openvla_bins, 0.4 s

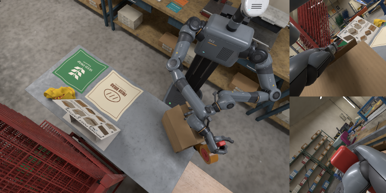R 434 268 863, 96 27 -3, -26 87 -41, 10, tips 19 7 123, 24 34 76, 6 33 75, -12 28 72. L 328 127 1130, -43 50 76, 83 -11 54, 27, tips 58 -103 73, 33 -140 100, 6 -153 101, -22 -145 97. Base. Camera 1299, 7 -42 -91

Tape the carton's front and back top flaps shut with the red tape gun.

126 127 133 125 128 122 30 128 128 128 128 128 128 128 128 128 128 128 128 129 134 145 128 128 128 71 128 128 128 128 128 128 128 128 128 128 128 128 128 128 128
